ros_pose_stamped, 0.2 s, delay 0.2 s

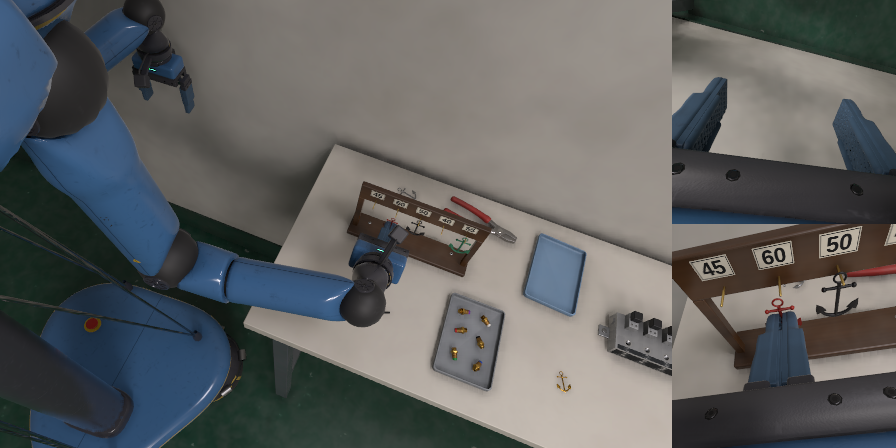R 317 -592 108, 91 -5 -42, -6 -100 0, 1. L 499 -18 73, 0 0 -100, 0 100 0, 94. Base. Camera -180 -559 898, 51 8 -85, 30 -95 10
right_pose: {position: {x: 0.3174, y: -0.5920, z: 0.1076}, orientation: {x: 0.842, y: -0.024, z: 0.539, w: 0.016}}
right_gripper: {position: 0.0010}
left_pose: {position: {x: 0.4987, y: -0.0185, z: 0.0728}, orientation: {x: 0.000, y: -1.000, z: 0.000, w: 0.000}}
left_gripper: {position: 0.0940}
base: {forward: 0.0000, left: 0.0000, turn_left: 0.000}

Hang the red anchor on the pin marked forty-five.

right_pose: {position: {x: 0.3153, y: -0.5549, z: 0.1076}, orientation: {x: 0.842, y: -0.024, z: 0.539, w: 0.015}}
right_gripper: {position: 0.0000}
left_pose: {position: {x: 0.4988, y: -0.0183, z: 0.0727}, orientation: {x: 0.000, y: -1.000, z: 0.000, w: 0.000}}
base: {forward: -0.0002, left: -0.0001, turn_left: 0.000}
